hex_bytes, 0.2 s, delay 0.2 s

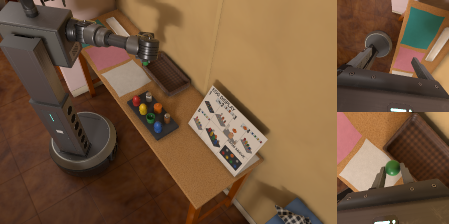R -139 1349 1365, 0 94 34, 100 0 1, 38. L -720 1137 1627, 0 100 0, 83 0 56, 110. Camera 1486, 1 82 58, 100 -1 0

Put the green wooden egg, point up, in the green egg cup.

60D8BA7297F180082AAAE8028008008008007FF000
